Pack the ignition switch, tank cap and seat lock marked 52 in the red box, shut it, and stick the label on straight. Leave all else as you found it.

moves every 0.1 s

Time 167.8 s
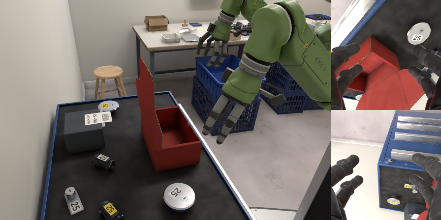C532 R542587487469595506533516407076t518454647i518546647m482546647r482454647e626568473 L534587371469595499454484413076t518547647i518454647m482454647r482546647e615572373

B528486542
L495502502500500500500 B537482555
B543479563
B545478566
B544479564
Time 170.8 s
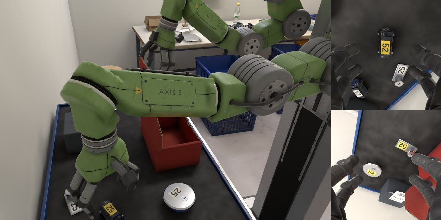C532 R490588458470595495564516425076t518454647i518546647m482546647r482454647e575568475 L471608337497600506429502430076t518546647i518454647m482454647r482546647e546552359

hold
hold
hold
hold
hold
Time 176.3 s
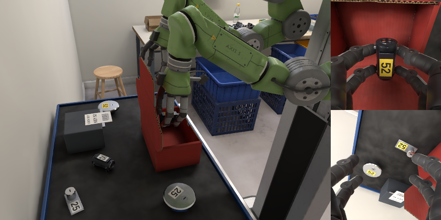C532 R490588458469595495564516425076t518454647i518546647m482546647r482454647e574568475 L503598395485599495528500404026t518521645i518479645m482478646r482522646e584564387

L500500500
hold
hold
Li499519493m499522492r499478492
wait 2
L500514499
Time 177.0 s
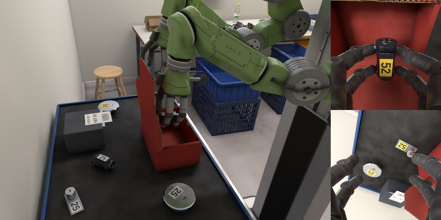C532 R490588458469595495564516425076t518454647i518546647m482546647r482454647e574568475 L503599395485599496528500404026t518521645i518479645m482478646r482522646e584564387

L499528499
L499534499
L499533499
L499531499
L499528499
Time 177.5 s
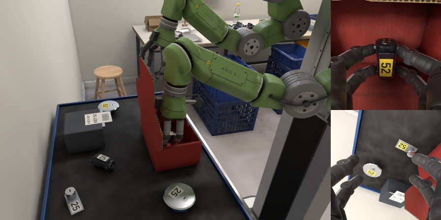C532 R490588458469595495564516425076t518454647i518546647m482546647r482454647e574568475 L501617394485599495528500404026t518521645i518479645m482478646r482522646e585572387

Re499499500 L500522499i499519494m499522492r499478492e500515500
L500515500i499519494m499522492r499478492
L501508500i499519493m499522492r499478492
Lt501488496i499519493m499522492r499478492
Li499519493m499522492r499478492
Li499519493m499522492r499478492
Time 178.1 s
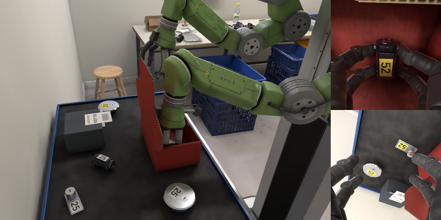C532 R490588458470595495564516425076t518454647i518546647m482546647r482454647e574568475 L501623394485599495528500404026t518521645i518479646m482478646r482522646e585577387

R501500499t500503500i500497500m500497500r500503500 Lt501491497i499515495m499517494r499483494
R501503497500500499500t500508500i500492500m500492500r500508500 L501498500t500497499i500505499m500506499r500494499
R502505495500500498500t500512500i500488500m500488500r500512500 Lt500501500i500499500m500499500r500501500
R502507493499501498500t500512500i500488500m500488500r500512500 L501497500i500499500m500499500r500501500
R502508492499501497500t500504499i500494499m500494499r500506499 L502495500t500501500i500499500m500498500r500501500
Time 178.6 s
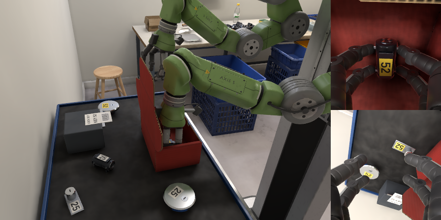C532 R490591456472596494563514424051t518467647i518534647m482534647r482466647e574568475 L501622394485599495528500404031t518523646i518476646m482476646r482524646e585577387

R502509492499500497500t500512497i500483496m500483496r500517496 L502487500t500502500i500499500m500498500r500502500
R502509492499500497500t500501500i500499500m500499500r500501500 L503477500t500503500i500497500m500497500r500503500
R502510491500501497500t500508499i500490499m500490499r500510499 L504463501t500503500i500496500m500497500r500503500
R502510490500501497500t500497501i500505502m500505502r500495502 L506452499500501500500t500503500i500496500r500503500
R502510490499501497500 L513449490497505503500m500498500
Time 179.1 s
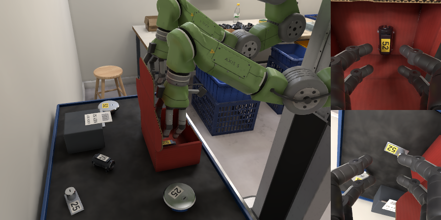C532 R491596451478597494563509423039t518472646i518527646m482527646r482473646e571569473 L503604394483598495527500404039t518527646i518472647m482472646r482528646e585570387

R502511490499501497500i500506501r500494501 L521454478494510507500t500502500
R503511490499501497500 L528466463491516510500t500501501i500499500
R503510490499501497500 L530478450488521510500
R502509490499500497500 L521484441487523506500
R501509491499500497500 L510485437487523501500
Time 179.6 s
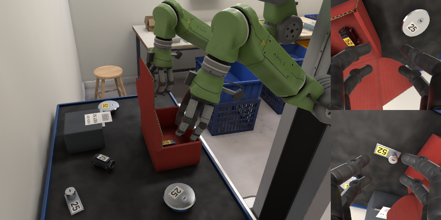C532 R492602446484598492563504422045t518470646i518531647m482530647r482469647e569571472 L514589369465593487493484402041t518529647i518471647m482471646r482529646e600573382

R500510492500501497500 L502486437488522497500
R500509493500501497500 L500486438488521496500
R501508493 L500487444489519497500
R502506494499500498500 L502488454491516498500
R503502497 L504492472494509499500
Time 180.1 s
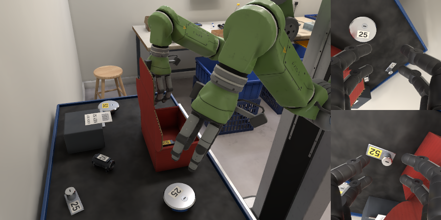C532 R492607442489599492562500422045t518470646i518531647m482530647r482469647e567572471 L513582340464592483459469414041t518529647i518471647m482471646r482529646e593572374

hold
R502500501 L502499500499500500500
hold
hold
hold
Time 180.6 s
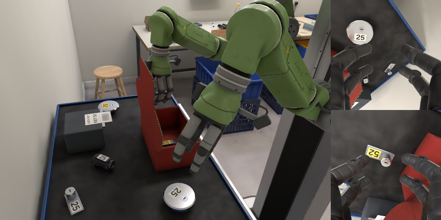C532 R492607442489599491562500422045t518470646i518531647m482530647r482469647e567572471 L514582339464592483458468415041t518529647i518471647m482471646r482529646e592572373

R500499500 L500500500
R500499501
R500499501 L501499501
hold
hold
hold
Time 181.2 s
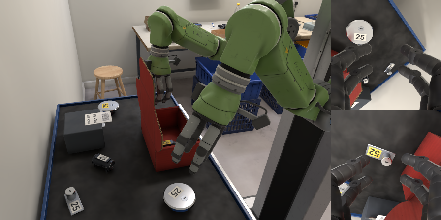C532 R491607442489599492562500422045t518470646i518531647m482530647r482469647e566572470 L514582339464592482458468415041t518529647i518471647m482471646r482529646e592572373

R500514500t500504500i500495500m500495500r500505500
R500528499
R500530499t500504500i500495500m500495500r500505500
R500526499t500504500i500495500m500495500r500505500
R500521500t500504500i500495500m500495500r500505500
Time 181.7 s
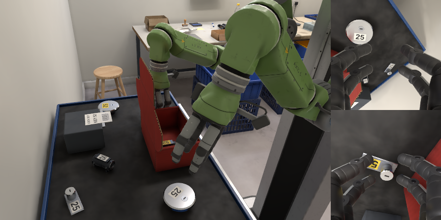C532 R491620441490599492562500422033t518475646i518524647m482524647r482476647e568579471 L513582339464592482458468415041t518529647i518471647m482471646r482529646e592572373

R500514500t500504500i500495500m500495500r500505500
R501506500t500504500i500495500m500495500r500505500
Rt500504500i500495500m500495500r500505500
Rt500504500i500495500m500495500r500505500
R501500500t500504501i500495500m500495500r500505500
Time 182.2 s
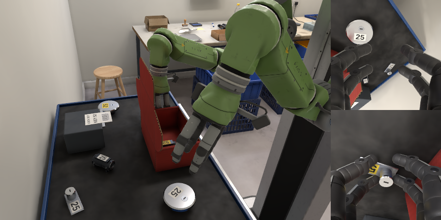C532 R491623441489599492562500422019t518482646i518517647m482518647r482482647e568580471 L514582339464592482458468415041t518529647i518471647m482471646r482529646e592572373

Rt500504501i500495500m500499500r500501500
Rt500505500i500495500
Rt500506499i500495500
Rt500506500i500495500
Rt500505500i500495500
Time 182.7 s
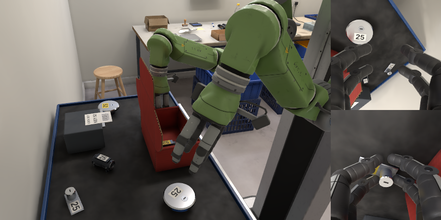C532 R491623441489599492562500422003t518490647i518510647m482518647r482482647e568581471 L514582339464592482458468415041t518529647i518471647m482471646r482529646e592572373

Rt500504500i500495500
Rt500505500i500495500
Rt500502499i500496498m500494498r500506498
Rt500507496i500490494m500486495r500513495
Rt500506497i500491495m500488496r500512496
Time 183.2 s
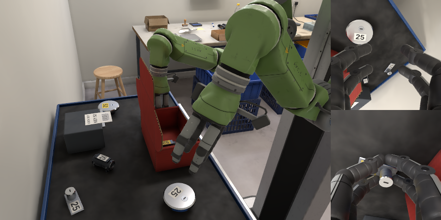C532 R491623441489599492562500422000t518494646i518506646m482516647r482484646e568581471 L514582339464592482458468415041t518529647i518471647m482471646r482529646e592572373

Rt500501499i500498498m500495498r500505498
Ri500498499
Rm500495498
R501499501i500497499
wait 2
R502499500
R502495500
R502483501500501500500
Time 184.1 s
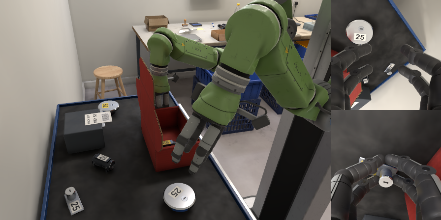C532 R491622441490599492562500422000t518493646i518506646m482516646r482483646e568580471 L514582339464592482458468415041t518529647i518471647m482471646r482529646e592572373

R502468501499503501500
R503455497499508502500
R505449490499512502500
R510451474499514502500
R513460458499515502500
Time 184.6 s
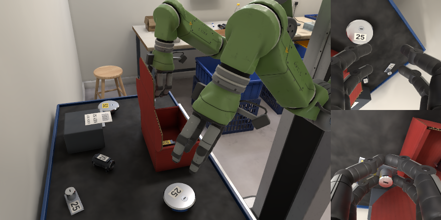C532 R494598433484598492546501411000t518493646i518506646m482516646r482483646e567572469 L514582339464592482458468415041t518529647i518471647m482471646r482529646e592572373

R514476446500513502500
R514493442500511501500
R512506448499510500500e494497477
R510510459498508499500e498496490 Le497503499
R506507478498504500500
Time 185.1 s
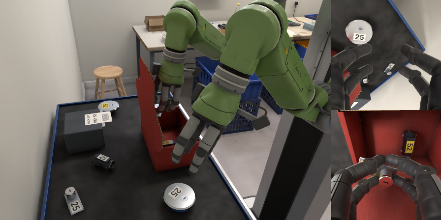C532 R499597407482598495528501404000t518493646i518506646m482516646r482483646e563568457 L513582339464592482459468415041t518529647i518471647m482471646r482529646e592572373

hold
R501499502499500500500
hold
hold
hold
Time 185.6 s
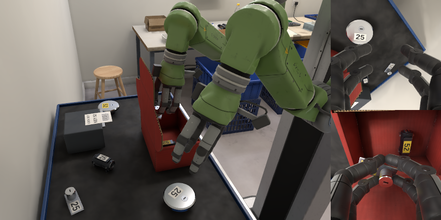C532 R499597406482598495528500404000t518493646i518506646m482516646r482483646e563568456 L514582339464592482458468415041t518529647i518471647m482471646r482529646e591573373

hold
Re499506499
R501502501
R500514501
R498527500
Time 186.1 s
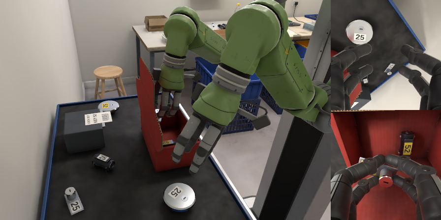C532 R499602406482598495528500404000t518493646i518506646m482516646r482483646e563570456 L514582339464592482458468415041t518529647i518471647m482471646r482529646e591573373

R498534500
R498534500
R498532500
R498529500
R500522498
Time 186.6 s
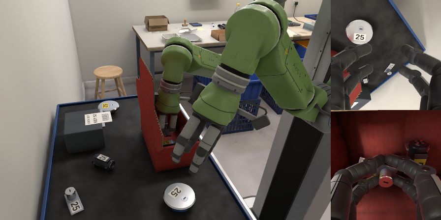C532 R497620406482598495528500404000t518493646i518506646m482516646r482483646e564580457 L514582339464592482458468415041t518529647i518471647m482471646r482529646e591573373

R501515496
R501507497
hold
hold
hold
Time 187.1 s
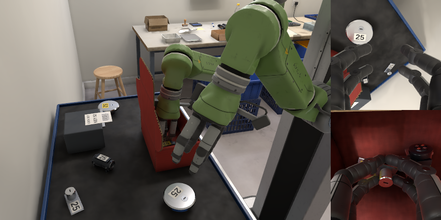C532 R497623404482598495528500404000t518493646i518506646m482516646r482483646e564581457 L514582339464592482458468415041t518529647i518471647m482471646r482529646e591573373

R501498501t500496501i500503501m500501500r500500501
R501497501t500476504i500525504m500519503r500482503
R501497501t500455502i500541503m500538501r500463501
R501496501t500460500i500545500m500540499r500461499
R502488501t500471497i500533497
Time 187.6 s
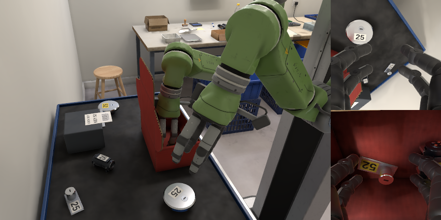C532 R497622404482598495528500404073t518453649i518542650m482548649r482452649e564581457 L514582339464592482458468415041t518529647i518471647m482471646r482529646e591573373

R503478502
R504466502i500508498
R504457505t500499499r500497499
R502456516500498501500r500497499
R499463531499497502500r500499500
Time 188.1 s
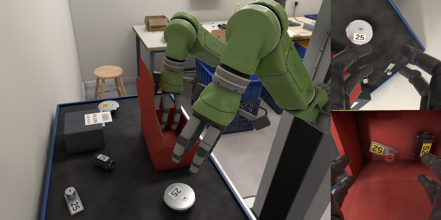C532 R498603407481598494529500404103t518440646i518560647m482560646r482440647e564574458 L514582339464592483458468415041t518529647i518471647m482471646r482529646e591573373

R493479547498495503500
R488494558498494503500
R484503561499494502500
R480506560499494502500
R474507557500495501500
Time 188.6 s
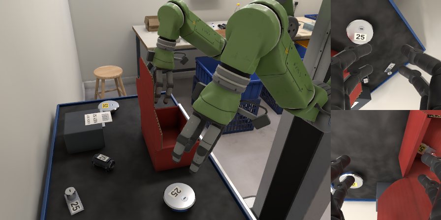C532 R490600439477596487540497409103t518441646i518560647m482560646r482440647e569575470 L514582339464592483458468415041t518529647i518471647m482471646r482529646e591573373

R468507552501497500500
R458507540502499499500
R449508527502502498500
R444507509503506497500
R444506494503509497500
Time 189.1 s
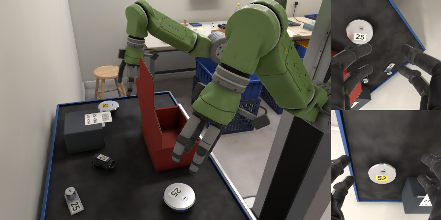C532 R464604454482598490537498407103t518440646i518560647m482560646r482440647e550571472 L513582339464592482459468415041t518529647i518471647m482471646r482529646e591573373

R449505485503509498500e453479486
R459503484503508499500e462479486
R478500489502505501500e479489491
Re494499496
R502498499
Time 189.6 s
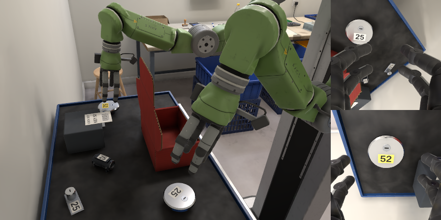C532 R450606449484599495528500404103t518440646i518560647m482560646r482440647e534564467 L513582339464592482458468415041t518529647i518471647m482471646r482529646e592573373

hold
R501502500t500503500i500497500m500497500r500502500
R499514499t500509500i500491500m500491500r500508500
R499526499t500512500i500488500m500487500r500511500
R499530499i500488500m500487500r500511500
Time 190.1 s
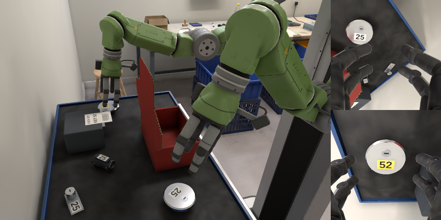C532 R449611449483598495528500404087t518449646i518552646m482552646r482447647e534567467 L513582339464592482458468415041t518529647i518471647m482471646r482529646e591573373

R500527500t500505500i500488500m500487500r500511500
R500520500t500503500i500488500m500488500r500512500
R500514500t500505500i500488500m500488500r500512500
R501506500t500507500i500499500m500500501r500511500
Rt500508500i500502500m500501500r500499500
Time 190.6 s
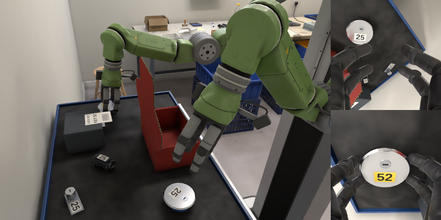C532 R449621449482598495528500404067t518458646i518540647m482541647r482459647e535570467 L514582339464592482459468415041t518529647i518471647m482471646r482529646e592573373

Rt500502500i500494499m500494499r500505499
R501503500500500499500t500507499i500482497m500481497r500514498
Rt500513499i500473495m500472495r500524496
Rt500516498i500473495m500472494r500526495
R502499502r500527495
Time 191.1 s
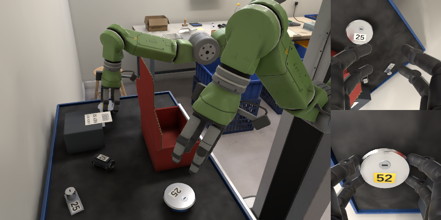C532 R449621449483598495528500404063t519458646i518538646m482538646r482458646e534570467 L514582339464592482458468415041t518529647i518471647m482471646r482529646e591573373

R506488504i500475495m500475495r500526495
R512476507499499500500
R524468513498498501500r500527495
R538468518498497501500
R550471517498496500500
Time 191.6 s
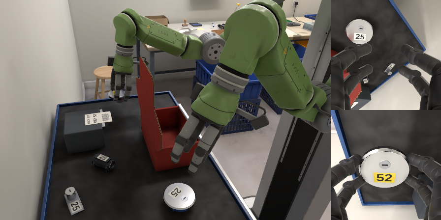C532 R461609455482598492532498405063t519458646i518538646m482538646r482459646e543571470 L513582339465592483458468415041t518529647i518471647m482471646r482529646e592573373

R556475511498496500500
R555476496499497500500
R551476480500498499500
R544478465
R539481455501501498500
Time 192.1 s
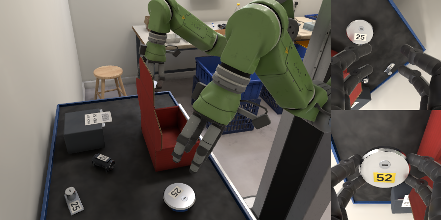C532 R488597446481598490535497406063t519458646i518538646m482538646r482459646e564571472 L514582339465592482458468415041t518529647i518471647m482471646r482529646e591573373

R534485448501502498500
R531489445501503499500
R529494444501503499500
R528497445501503499500
R525502451500502500500
